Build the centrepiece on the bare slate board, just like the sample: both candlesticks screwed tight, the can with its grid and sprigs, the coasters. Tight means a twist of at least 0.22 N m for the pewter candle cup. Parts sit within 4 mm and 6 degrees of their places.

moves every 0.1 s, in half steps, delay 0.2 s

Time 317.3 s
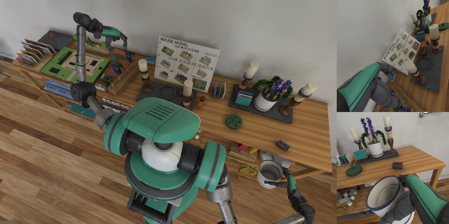C561 R640742290451569553573499568096t515491624i521608622m504608624r487605622l472606601e568712224 L434657441500600500416500445064t514493625i524414626m507414625r490460566l479461560e394672379

R511426535515522510500t502537502r500496501
R508428551512518509500
R506426568511514508500
R505428578510510506500
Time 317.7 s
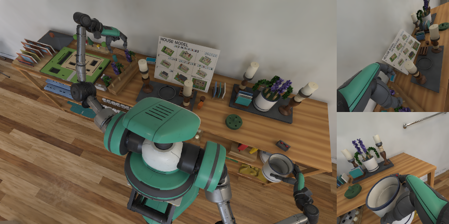C561 R644726296456558568584500554096t515491624i521608622m504608624r487605622l472606601e566712224 L434657441500600500416500445064t514493625i524414626m507414625r490460566l479461560e394672379

R503428583509510504500e535502513
R503428583510510506500e538502515
R502428581510510506500
R503430579509510504500
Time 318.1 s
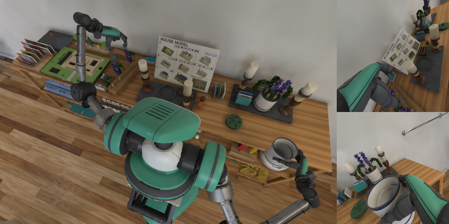C561 R645711312459552576588500547096t515491624i521608622m504608624r487605622l472606601e571711225 L434657441500600500416500445064t514493625i524414626m507414625r490460566l479461560e394672379

R502438568508510502500
R500448557508508502500
R500464541506504503500
R501476527505504502500
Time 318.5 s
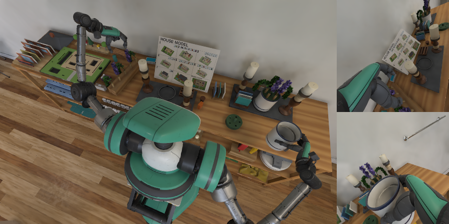C561 R646698328463546581591500541096t515491624i521608622m504608624r487605622l472606601e580707227 L434657441500600500416500445064t514493625i524414626m507414625r490460566l479461560e394672379

R501486511
hold
hold
hold
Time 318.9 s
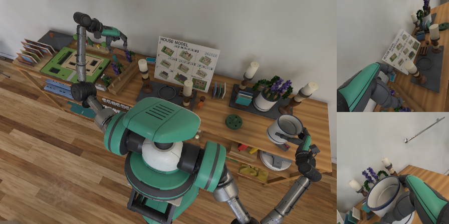C561 R646694333465543583592500539096t515491624i520608622m504608624r487605622l472606601e583705228 L434657441500600500416500445064t514493625i524414626m507414625r490460566l479461560e394672379

Re501512506
Re504526516
Re506544527
Re505560538
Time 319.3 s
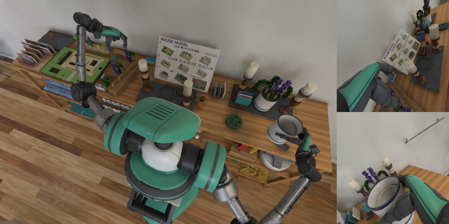C561 R646694333465543583592500539096t515491624i520608622m504608624r487605622l472606601e584706229 L434657441500600500416500445064t514493625i524414626m507414625r490460566l479461560e394672379

Re507562544
Re506556547
Re508554551
Re508552555
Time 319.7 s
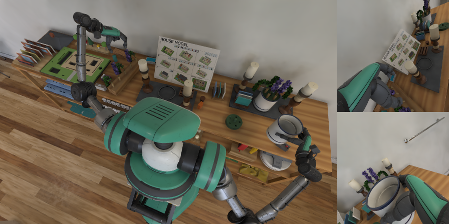C561 R646694333465543583592500539096t515491624i520608622m504608624r487605622l472606601e584717235 L434657441500600500416500445064t514493625i524414626m507414625r490460566l479461560e394672379

Re508550560
Re509544564
Re506542568
R500498500e508536571
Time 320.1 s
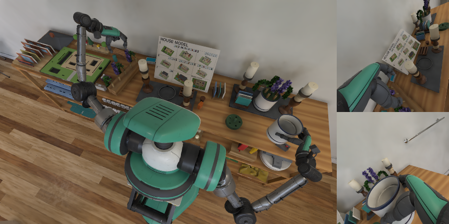C561 R646694333465543583592500539096t515491624i520608622m504608624r487605622l472606601e586728247 L434657441500600500416500445064t514493625i524414626m507414625r490460566l479461560e394672380

Re507532574
Re508528576
Re507524578
R496496505e507516565
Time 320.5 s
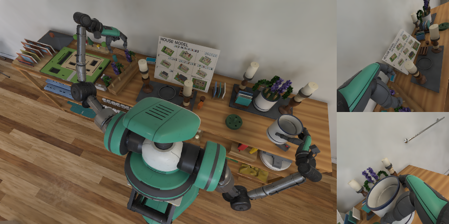C561 R646694333465543583592500539096t515491624i520608622m504608624r487605622l472606601e587736261 L434657441500600500416500445064t514493625i524414626m507414625r490460566l479461560e394672379

R489488513e507504537
R481480527e506498515
R470470544e510494510
R460462564
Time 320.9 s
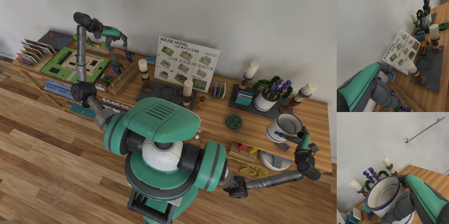C561 R645693335465543583592500539096t515491624i520608622m504608624r487605622l472606601e588740274 L434657441500600500416500445064t514493625i524414626m507414625r490460566l479461560e394672379

R450456579501500502500
R445448586
R442446588
R442446588
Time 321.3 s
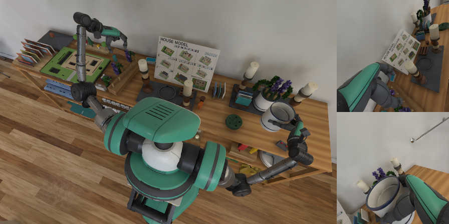C561 R636685349464543583592500540096t515491624i520608622m504608624r487605622l472606601e591738277 L434657441500600500416500445064t514493625i524414626m507414625r490460566l479461560e394672379

R443448587503500501500
R443448587t503536503m501487502r501495501
R443448587
R441448586
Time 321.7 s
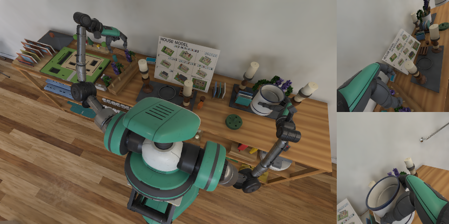C561 R624675368464543583592500540096t515491624i520608622m504608624r487605622l472606601e600731281 L434657441500600500416500445064t514493625i524414626m507414625r490460566l479461560e394672379

R438450581503500501500t502537503i499477504r500497501
R430456576
R421462568e525446557
R411468562e514456570
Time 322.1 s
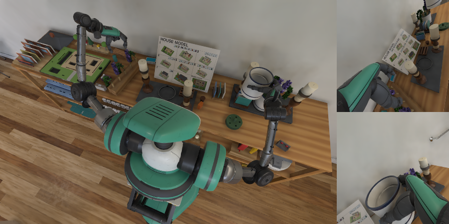C561 R612665386464542583592500540096t515490624i520608622m504607625r487605622l472606601e611718288 L434657441500600500416500445064t514493625i524414626m507414625r490460566l479461560e394672379

R402474555502502499500e502464581
R398478551
R394478548
R394480548501502502500
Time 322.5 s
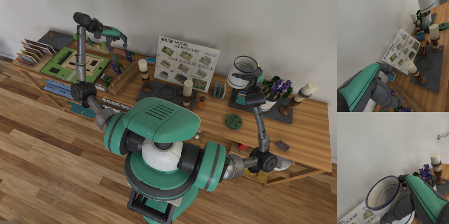C561 R593660399465542584592500538096t515490624i520608622m504607625r487605622l472606601e614708301 L434657441500600500416500445064t514493625i524414626m507414625r490460566l479461560e394672379

R394480548
R394482548t501537503r501496501
R395484546502500499500
R395488541502502499500e444466580
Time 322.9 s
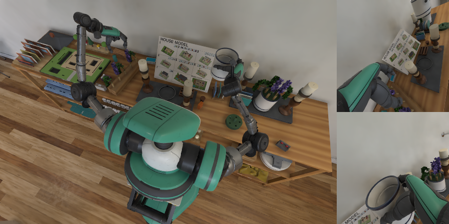C561 R571656410466542584593500537096t515490624i520608622m504607625r487605622l472606601e608702323 L434657441500600500416500445064t514493625i524414626m507414625r490460566l479461560e394672379

R392492536e440466573
R390498532501502502500e433470568
R389502531501502502500e427474562
R388506529500502500500e431464553
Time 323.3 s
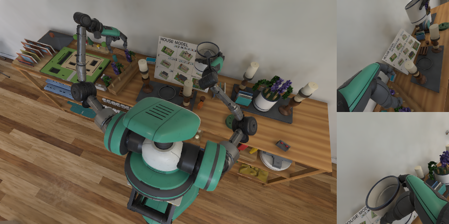C561 R549655419468542585593500536096t515490624i520608622m504608625r487605622l472606601e596695340 L434657441500600500416500445064t514493625i524414626m507414625r490460566l479461560e394672379

R387508527500504500500e441442542
R387508524e448424534
R390510525500502500500e439430530
R402520521500502500500e432462527
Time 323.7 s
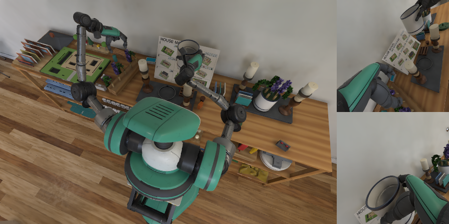C561 R525656425470542586594500533096t515490624i520608622m504608625r487605622l472606601e582687352 L434657441500600500416500445064t514493625i524414626m507414625r490460566l479461560e394672380

R416536513t500537503m502488501e437494522
R436558504501500502500e455520514
R459580496501500502500e478536506
R477596488
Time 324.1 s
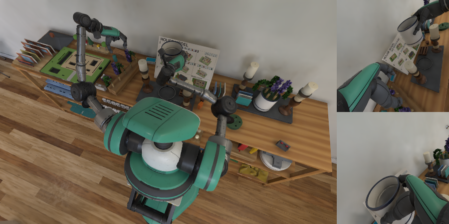C561 R505662429472542586595499531096t514490624i520608622m504608625r487605622l472606601e569678357 L433657441500600500416500445064t514493625i524414626m507414625r490460566l479461560e394672379

R486606483
R489608481
R493610483
R498606485t503536503i500477504m501488501r500495501
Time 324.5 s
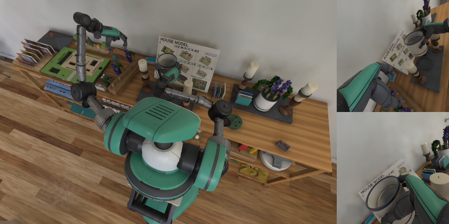C561 R500683427472541587595500531096t513490624i520608622m504608625r487605622l472606601e566688358 L434657441500600500416500445064t514493625i524414626m507414625r490460566l479461560e394672379

R502602487
R504594491e502572476
R503580494e495580471
R502562495e490570471
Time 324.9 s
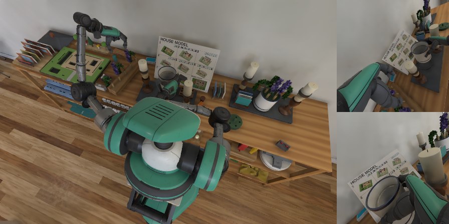C561 R500705424472541587595500531096t514490624i521608622m504608625r487605622l472606601e568701354 L434657441500600500416500445064t514493625i524414626m507414625r490460566l479461560e394672379

R501540497e493546479
R501522497e495526487
hold
hold
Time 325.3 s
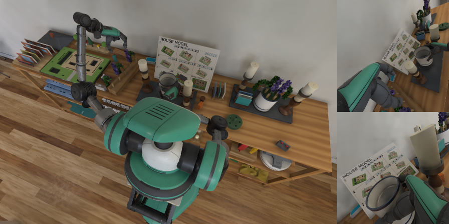C561 R500718423472542586595500531096t514490624i521608622m504608625r487605622l472606601e567715349 L434657441500600500416500445064t514493625i524414626m507414625r490460566l479461560e394672380

hold
Rt503537503i499477504m500488501r500496501
hold
hold
hold
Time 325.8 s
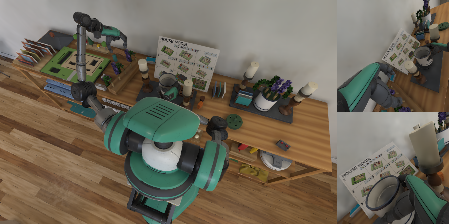C561 R500718423472542586595500531096t515490624i520608622m504607625r487605622l472606601e567716348 L434657441500600500416500445064t514493625i524414626m507414625r490460566l479461560e394672380

R501496497
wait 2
R500498500
R498500501
R497502504502502499500e491508496
R495508507e486518492
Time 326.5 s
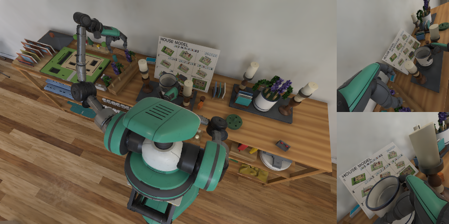C561 R500718423471542586595500531096t515490624i520608622m504607625r487605622l472606601e567716348 L434657441500600500416500445064t514493625i524414626m507414625r490460566l479461560e394672379

R491514512503500498500e483522491
R492518514e487518493
R494518510e491516492
R497516504502500499500e492518491
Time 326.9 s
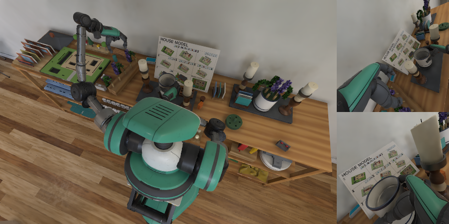C561 R499721426472541587595498531096t515490624i520608622m504607625r487605622l472606601e565719347 L434657441500600500416500445064t514493625i524414626m507414625r490460566l479461560e394672379

R499510498e493518488
R501506497e495514491
hold
hold
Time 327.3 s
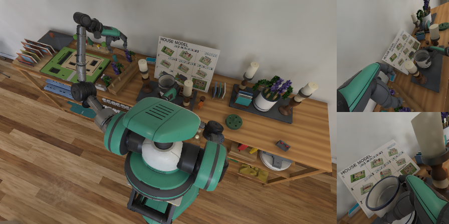C561 R498724427473540587595497531096t515490624i520608622m504607625r487605622l472606601e563723345 L434657441500600500416500445064t514493625i524414626m507414625r490460566l479461560e394672379

hold
R499500498
R499502498
R497504499
R497506499
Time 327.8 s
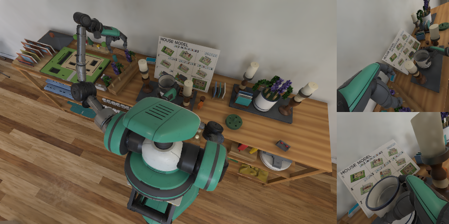C561 R498724427473540587595497531096t515490624i520608622m504607625r487605622l472606601e563723344 L434657441500600500416500445064t514493625i524414626m507414625r490460566l479461560e394672379

R499510498
R501510497
R502506499t501536503r501495501
R500502500
